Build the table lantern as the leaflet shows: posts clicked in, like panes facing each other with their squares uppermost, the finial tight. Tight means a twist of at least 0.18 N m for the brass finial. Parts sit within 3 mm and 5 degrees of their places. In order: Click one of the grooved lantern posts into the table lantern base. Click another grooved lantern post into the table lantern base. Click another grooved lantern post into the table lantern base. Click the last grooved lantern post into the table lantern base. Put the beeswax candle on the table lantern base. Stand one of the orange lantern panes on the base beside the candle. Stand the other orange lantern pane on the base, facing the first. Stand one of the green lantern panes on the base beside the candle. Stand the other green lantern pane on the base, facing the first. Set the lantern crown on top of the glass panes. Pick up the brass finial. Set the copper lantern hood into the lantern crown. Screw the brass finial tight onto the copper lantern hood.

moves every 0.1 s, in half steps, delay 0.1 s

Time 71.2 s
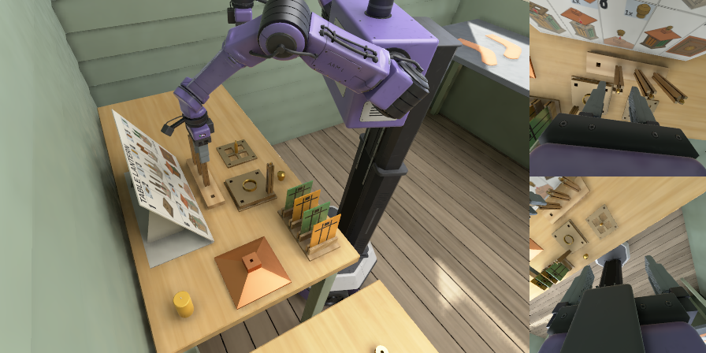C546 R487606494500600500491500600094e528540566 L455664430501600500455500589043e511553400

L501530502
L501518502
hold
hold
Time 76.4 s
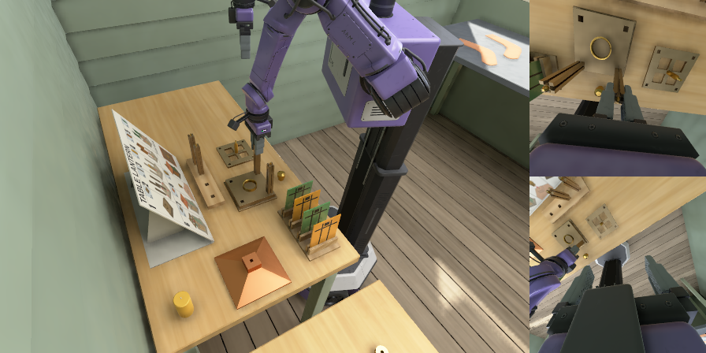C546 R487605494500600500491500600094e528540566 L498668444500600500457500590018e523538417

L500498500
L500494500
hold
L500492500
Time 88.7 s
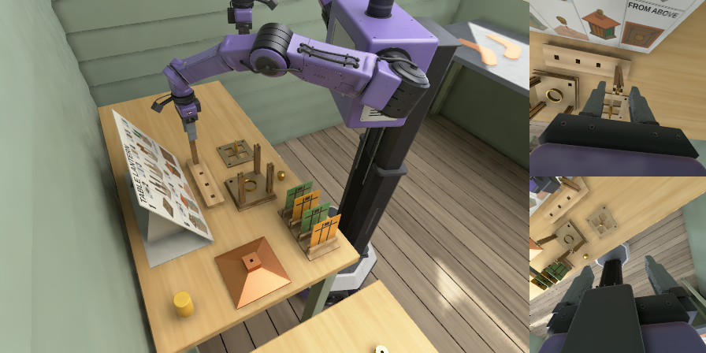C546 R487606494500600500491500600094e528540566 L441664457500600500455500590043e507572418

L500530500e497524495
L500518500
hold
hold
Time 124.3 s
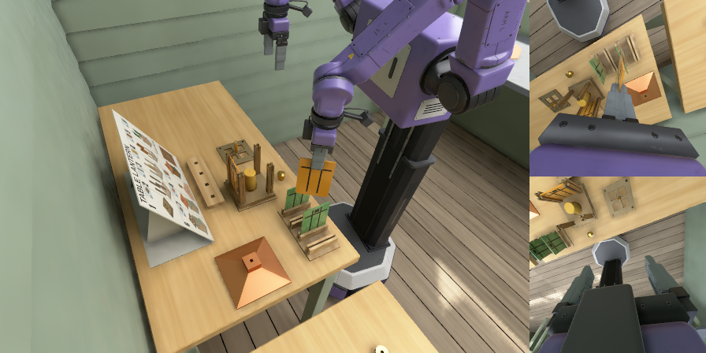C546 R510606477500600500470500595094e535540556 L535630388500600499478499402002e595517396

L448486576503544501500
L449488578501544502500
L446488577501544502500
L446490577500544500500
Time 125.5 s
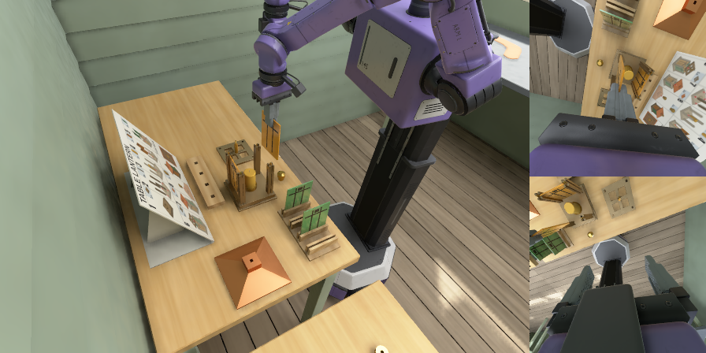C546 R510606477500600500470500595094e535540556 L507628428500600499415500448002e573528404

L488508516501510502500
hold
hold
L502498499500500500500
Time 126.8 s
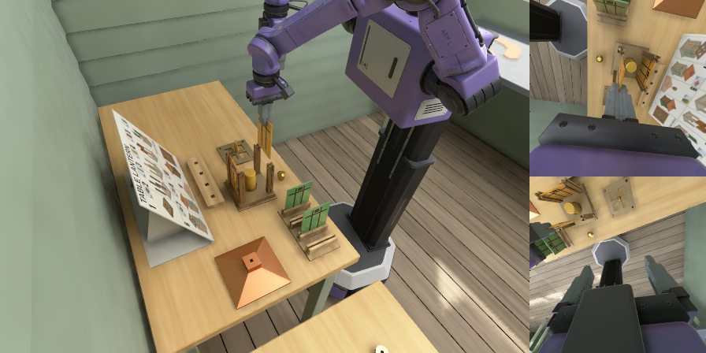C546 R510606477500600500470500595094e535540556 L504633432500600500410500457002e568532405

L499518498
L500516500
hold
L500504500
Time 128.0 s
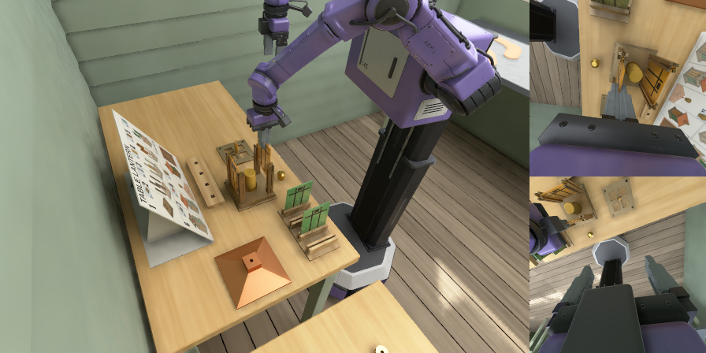C546 R510606477500600500470500595094e535540556 L503655432500600500410500457002e560541407

L502566499e470546491
L502548499e479534491
L502526499e488522491
hold
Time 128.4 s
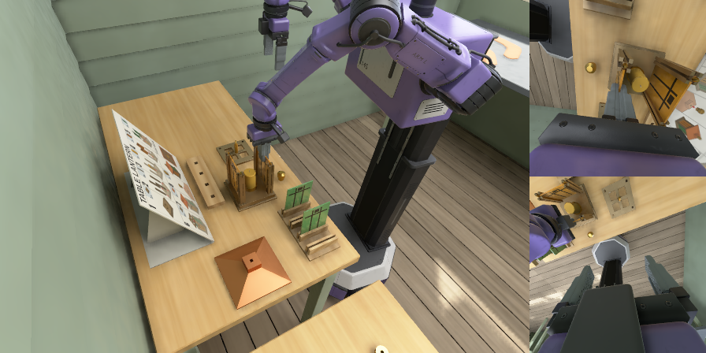C546 R510606477500600500470500595094e535540556 L504667432500600500410500457002e554550406

hold
hold
L500502500500502500522
hold
hold
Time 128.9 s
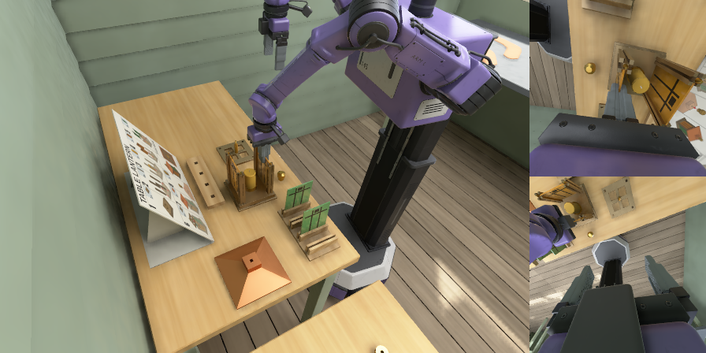C546 R510606477500600500470500595094e535540556 L504668432500600500410500457002e554551406

hold
L502494499
L502472499500504500500
L504448498500512500500
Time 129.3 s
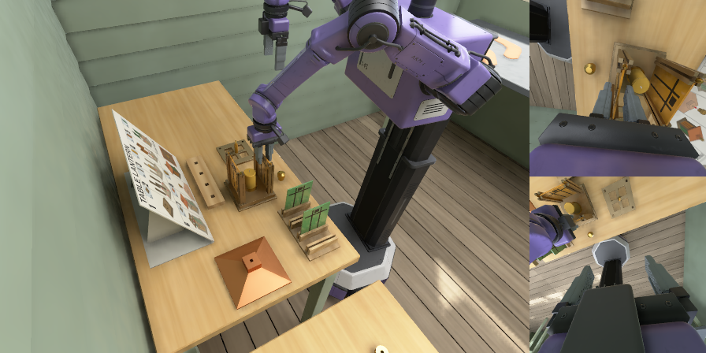C546 R510606477500600500470500595094e535540556 L504668432500600500409500458024e554551406

L507442492500526500500
L515452485500536500500
L522466477500542500500
L523472476500544500508
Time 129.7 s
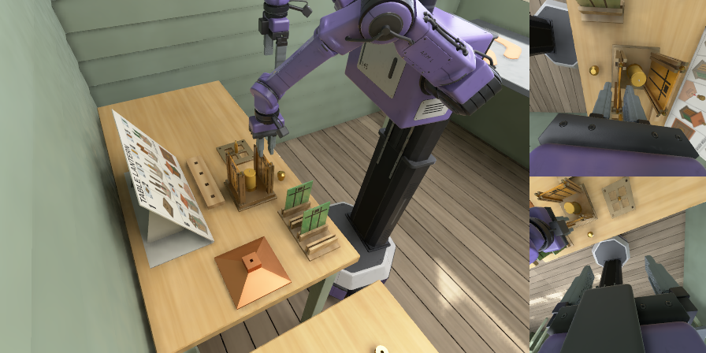C546 R510606477500600500470500595094e535540556 L505659430500600500404500472024e557545402

L526478472499544498500
L526480472499544498500
L528482471499546498500
L529486470500546500500
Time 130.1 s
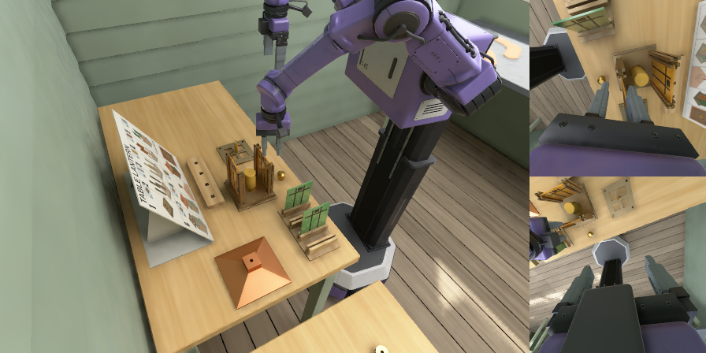C546 R510606477500600500470500595094e535540556 L510655426500600500400500499032e561541395

L530490468500544500500
L530496468500544500500
L530500468500544500500
L530504468499544498500
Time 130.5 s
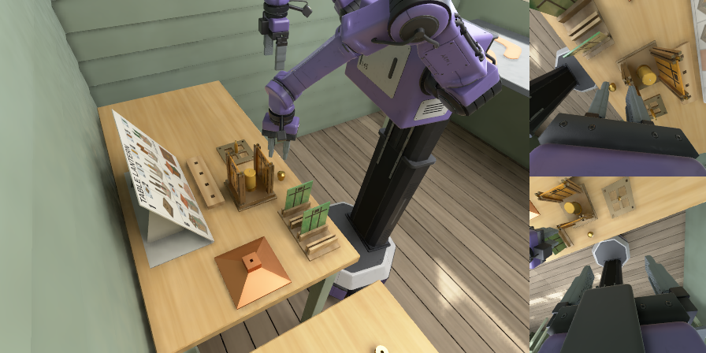C546 R510606477500600500470500595094e535540556 L515653420500600500404500527032e564539387

L530506468499544498500
L528510469499544498500
L529512470500544500500
L529514470500544500500
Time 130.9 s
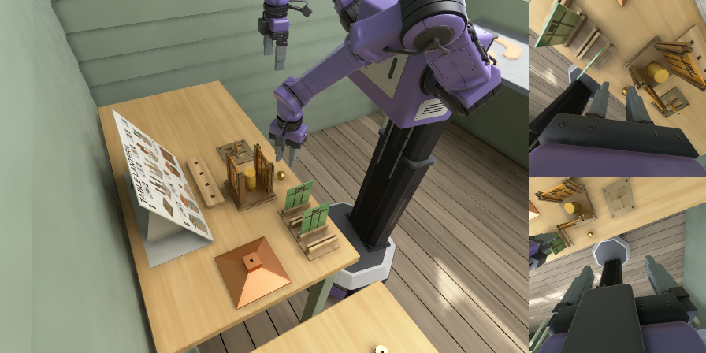C546 R510606477500600500470500595094e535540556 L520654415500600500414500552032e567540380

L528516471500544500500
L528518471500544500500
L528520471500544500500
L528522471500544500500e511520458
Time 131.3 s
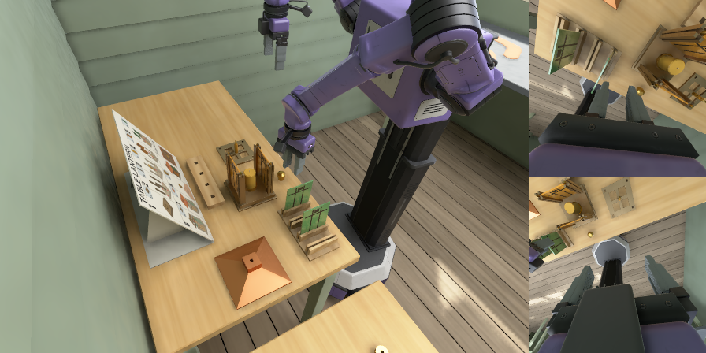C546 R510606477500600500470500595094e535540556 L525657410500600500431500573032e569541373

L528522471500546500500
L524520473500542500500
L517514482500530500500
hold
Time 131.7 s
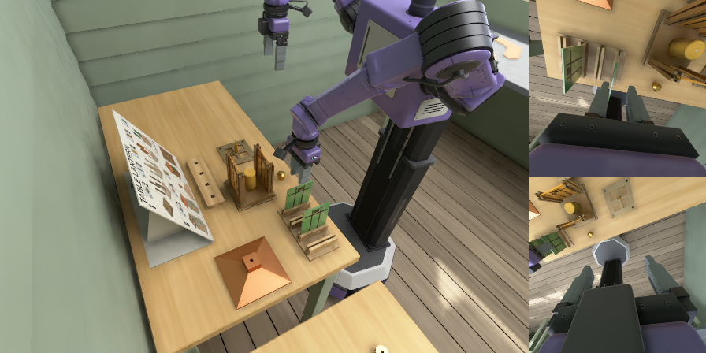C546 R510606477500600500470500595094e535540556 L530661405500600500453500588032e572544366

hold
hold
hold
hold
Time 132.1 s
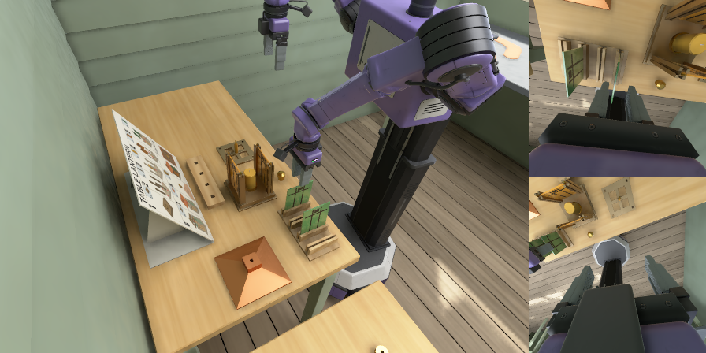C546 R510606477500600500470500595094e535540556 L530661404500600500456500590032e572545365

L502526499
L504550498
L504560500
L502548499
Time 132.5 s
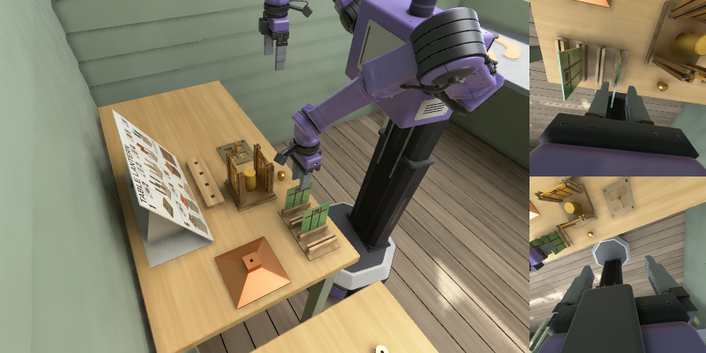C546 R510606477500600500470500595094e535540556 L531666404500600500456500590032e570547365

L500528500
hold
hold
L500498500500500500468
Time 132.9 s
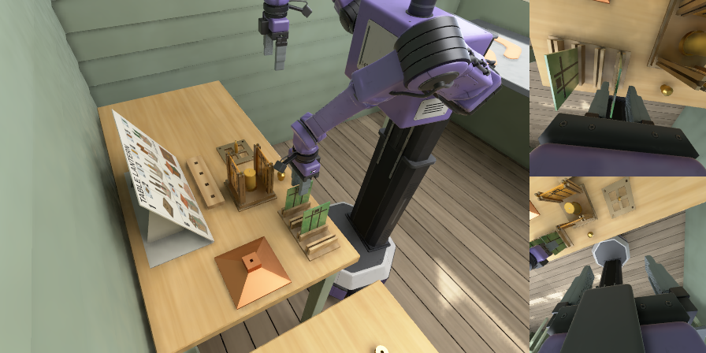C546 R510606477500600500470500595094e535540556 L531671404500600500456500590032e567550367

hold
hold
L500500500
hold
hold
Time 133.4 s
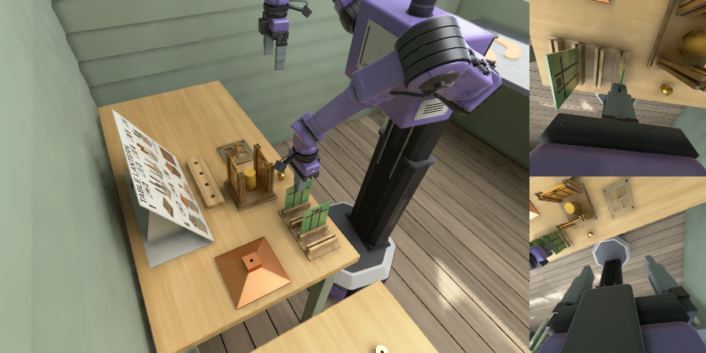C546 R510606477500600500470500595094e535540556 L531671404500600500456500590002e567550367

L500460500
L498420501
L486386512e555448484
L474380523e546456493
L459380534e531464506
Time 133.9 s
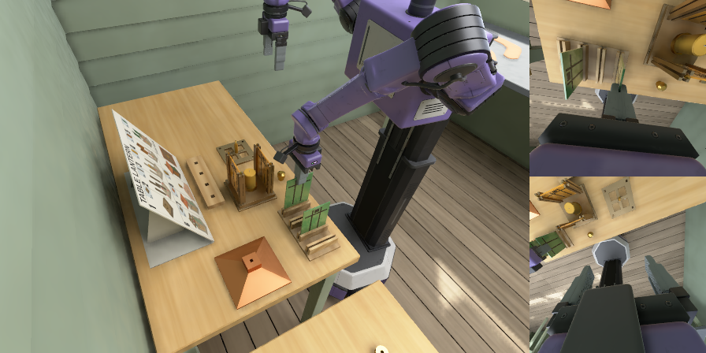C546 R510606477500600500470500595094e535540556 L530661404500600500456500590002e572544365

L449382539e518468517
L441386546e505472527
L436394550e494478535
L428410560
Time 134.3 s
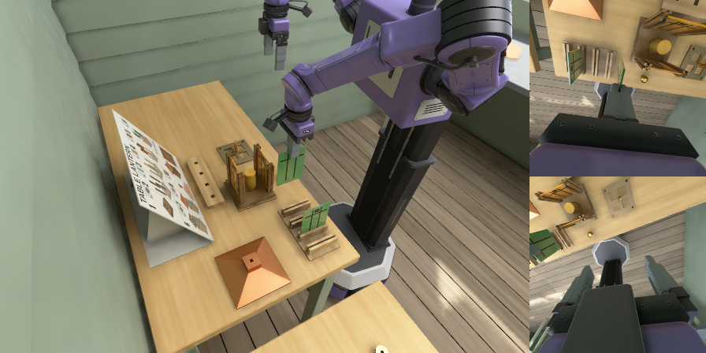C546 R510606477500600500470500595094e535540556 L522640411500600500456500590002e577538367

L418432567
L407464576
L400490579500502500500
L401510577
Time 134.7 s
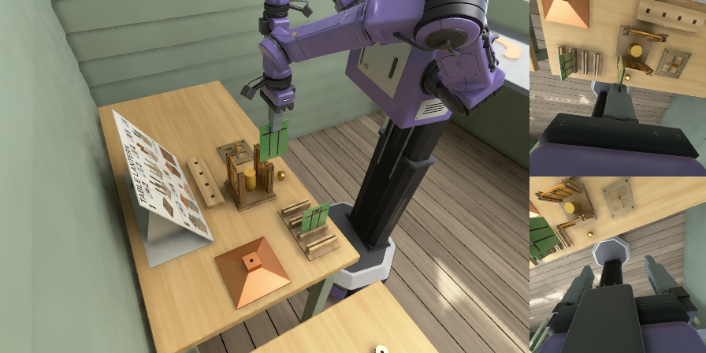C546 R510606477500600500470500595094e535540556 L508627422501600500456500590002e570538377

L409516572
L423520560
L438516550
L462512530
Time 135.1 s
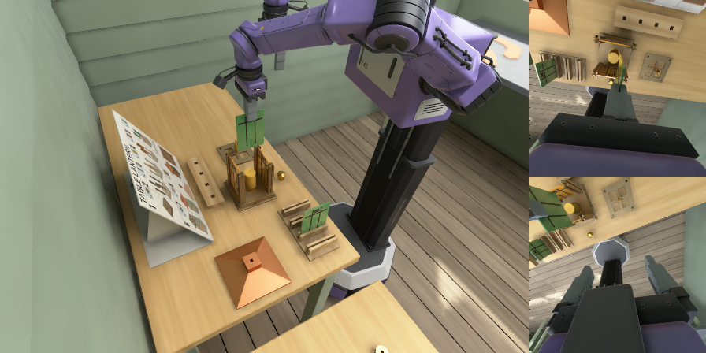C546 R510606477500600500470500595094e535540556 L492629435502600500457501590002e558546391

hold
L496502500
hold
hold
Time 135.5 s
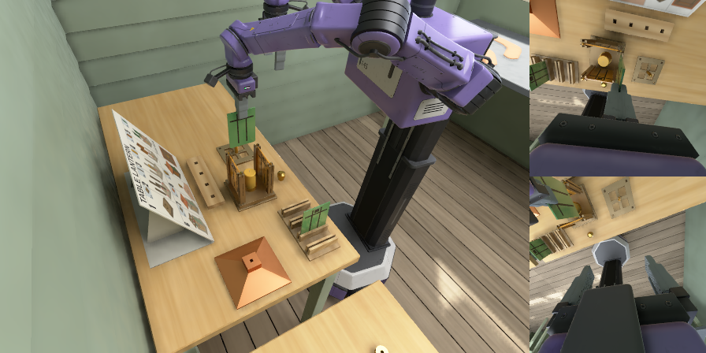C546 R510606477500600500470500595094e535540556 L487630439501600500457500590002e555550396

hold
hold
L502516499
L504532498
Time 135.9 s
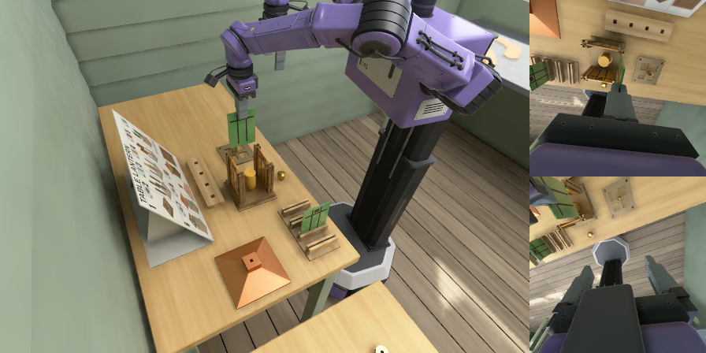C546 R510606477500600500470500595094e535540556 L487630438500600500457500590002e555550396

L504538498
L502528499
L500518500
L502514499
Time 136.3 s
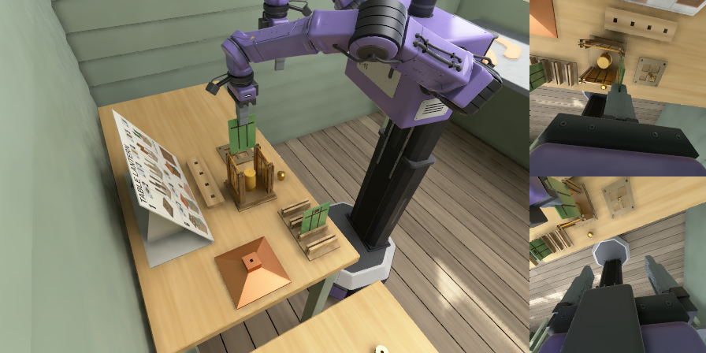C546 R510606477500600500470500595094e535540556 L487636438500600500457500590002e554552396

L502510499
hold
L500500500498500501500
hold
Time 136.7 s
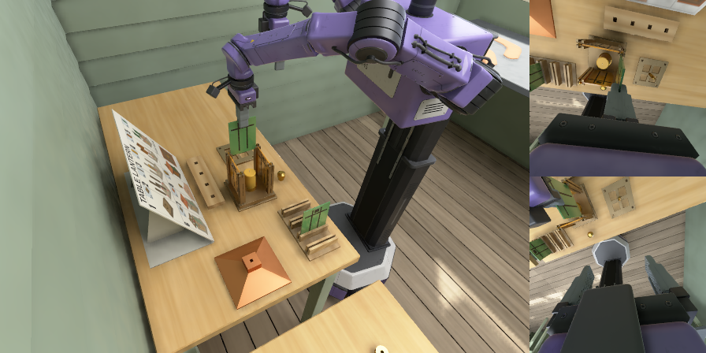C546 R510606477500600500470500595094e535540556 L487638438500600500457500590002e553553396

hold
L502536499
L501572497
L501608497
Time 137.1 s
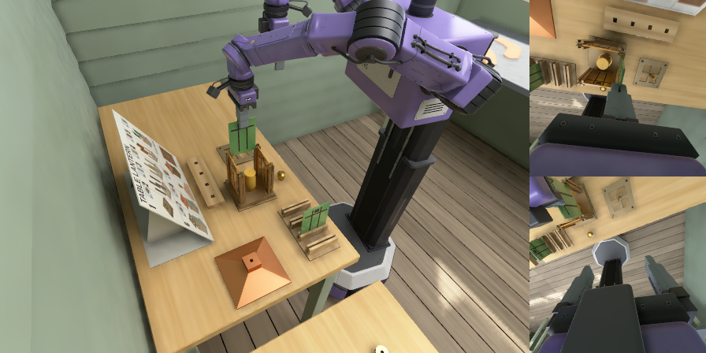C546 R510606477500600500470500595094e535540556 L487641438500600500457500590002e553553396

R499500498 L499612498
L502606499e478562505
L502590499e482556505
L502568499e487544505
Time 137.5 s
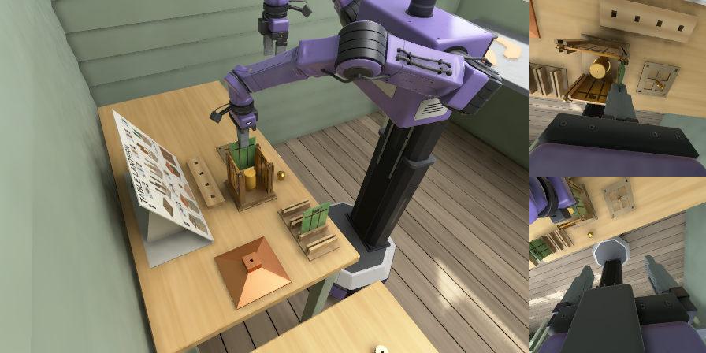C546 R510606477500600500470500595094e535540556 L487660438500600500457500590002e549563398

L501548497e491528509
L501526497
L502512499
hold
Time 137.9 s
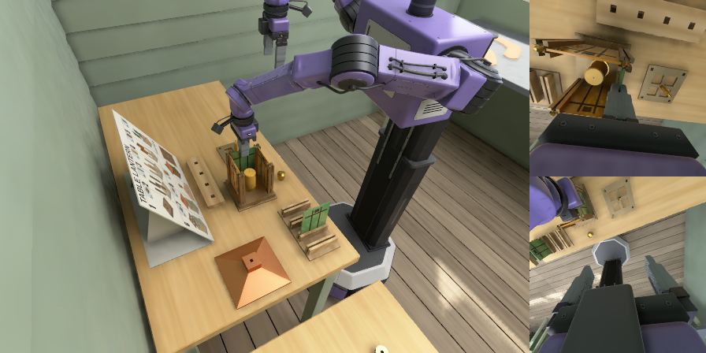C546 R510606477500600500470500595094e535540556 L487668438500600500457500590002e547569398

hold
L501502497500500500522
hold
hold
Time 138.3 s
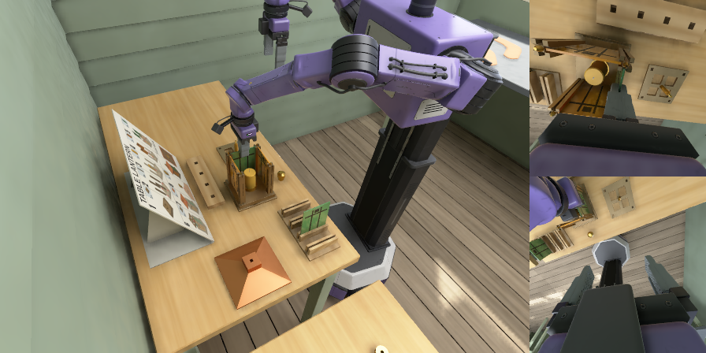C546 R510606477500600500470500595094e535540556 L487668438500600500457500590017e547569398

hold
L504480495
L512446489
L528424469500500500508
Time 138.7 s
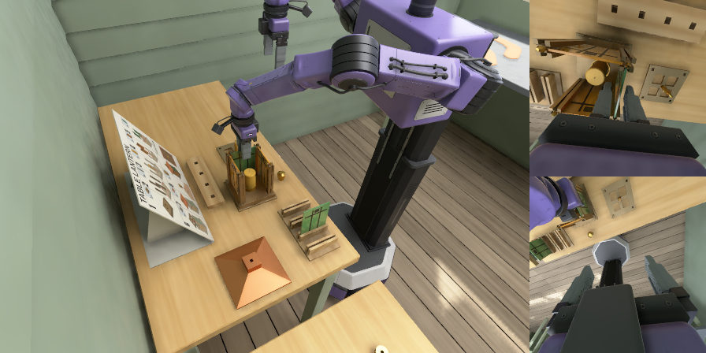C546 R510606477500600500470500595094e535540556 L488667437500600500457500590024e547569398

L555424443
L577442420
L590460406
L594478401
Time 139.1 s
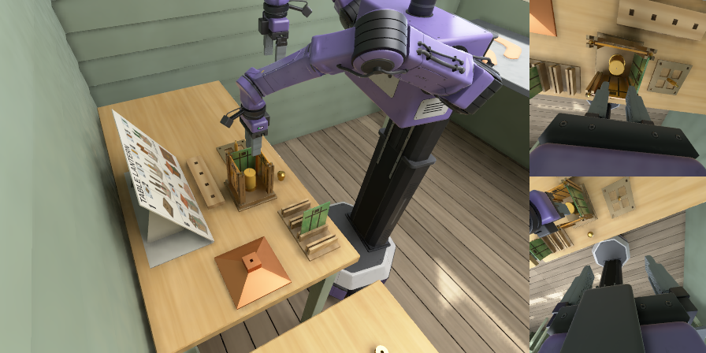C546 R510606477500600500470500595094e535540556 L497654428499600500457500590032e553555389

L596492400
L597504402e569464417
L596512400499498498500e569476422
L596518400
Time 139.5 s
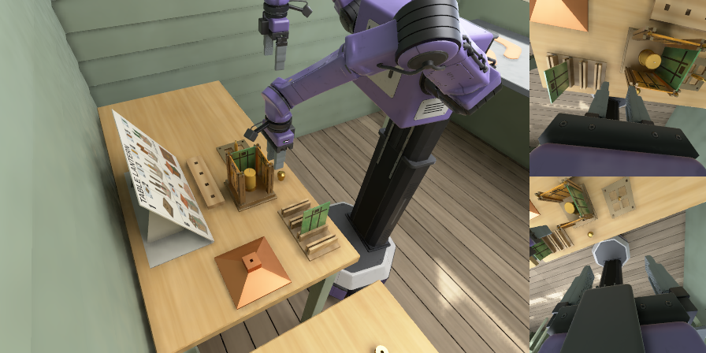C546 R510606477500600500470500595094e535540556 L514653410499600500457500590032e565545374

L596522400
L593526404
L588528411
L578528421
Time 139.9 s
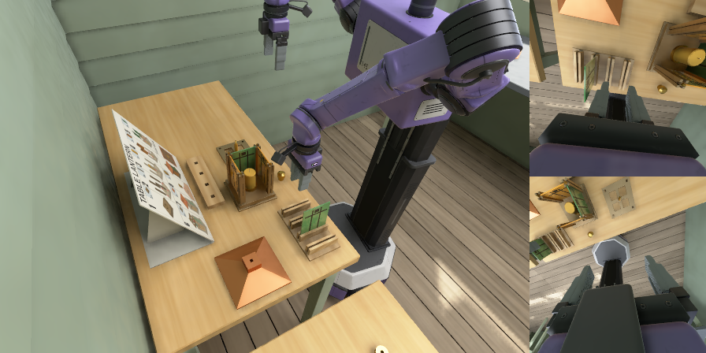C546 R510606476500600500470500595094e535540556 L530657393499600500456500590032e578542362

L566526432
L548520451
hold
L510504490
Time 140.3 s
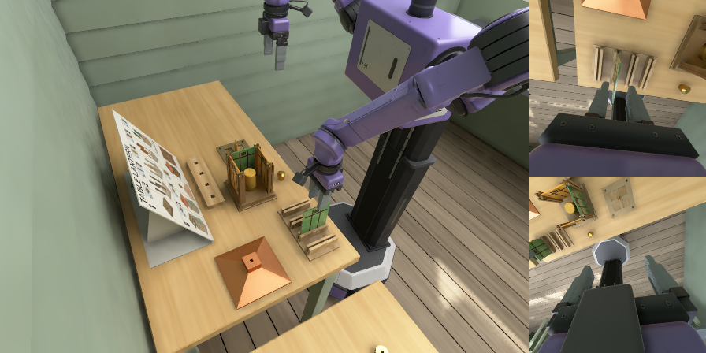C546 R510606476500600500470500595094e535540556 L541661382499600500456500590032e588542354

hold
hold
hold
L502526499e482516496
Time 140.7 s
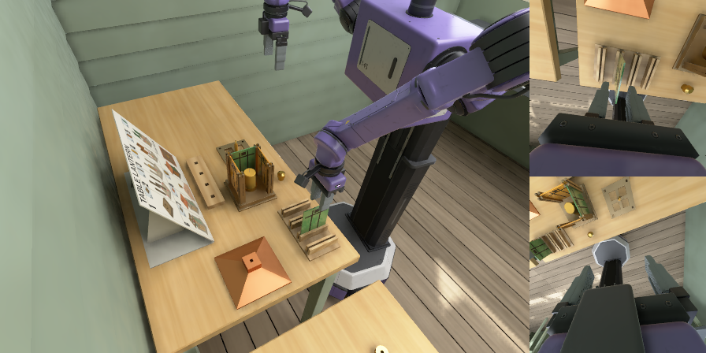C546 R510606477500600500470500595094e535540556 L541661382500600500456500590032e589542354

L502550499
L502560499
L497548499
L498528501
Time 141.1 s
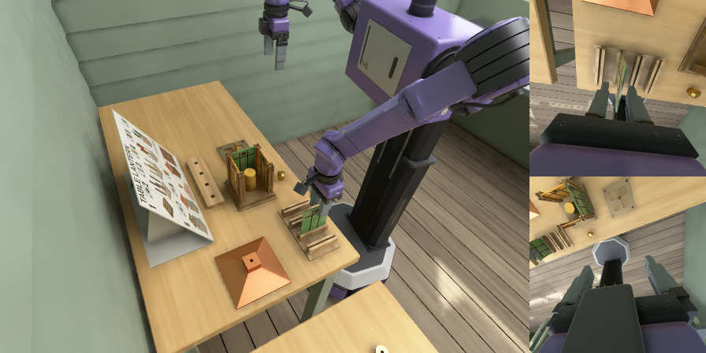C546 R510606476500600500470500595094e535540556 L542669382500600500456500590032e584546354

L500512500
hold
L502498499500500500468
hold
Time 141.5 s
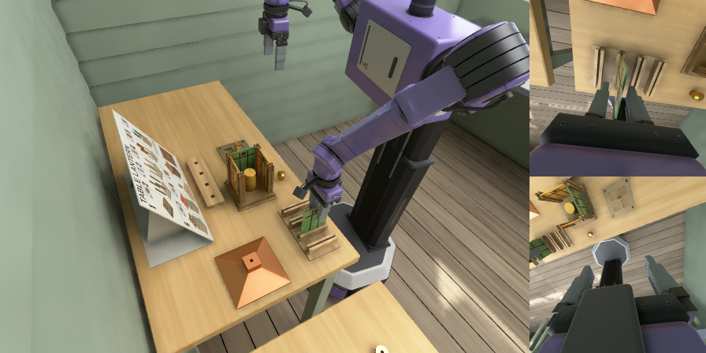C546 R510606477500600500470500595094e535540556 L542671382500600500456500590032e581548354

L500500500
hold
hold
hold
L500460500
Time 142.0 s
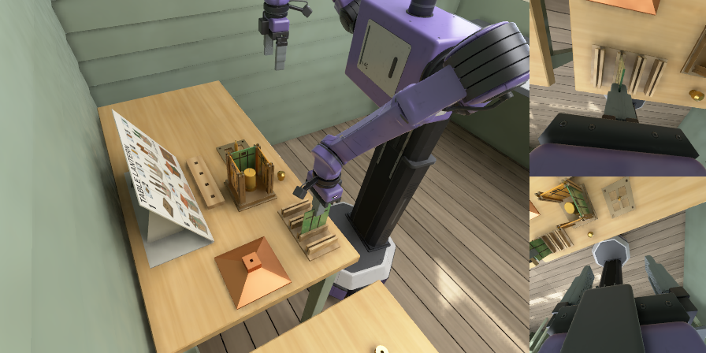C546 R510606477500600500470500595094e535540556 L542671382500600500456500590002e581548354

L496422502
L477392517
L457392537
L432398555
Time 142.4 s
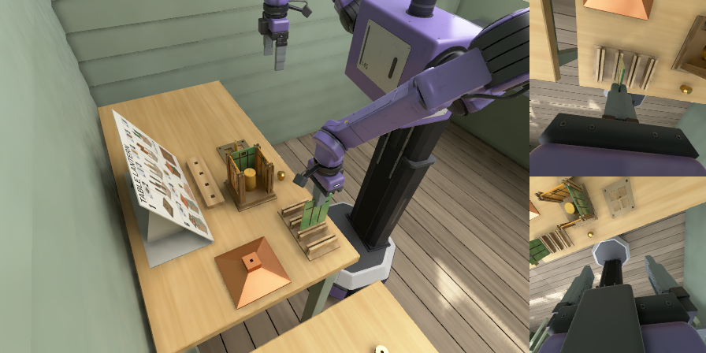C546 R510606476500600500470500595094e535540556 L540659383500600500456500590002e588542354

L417408565e476480536
L408420570
L405426572
L406432574
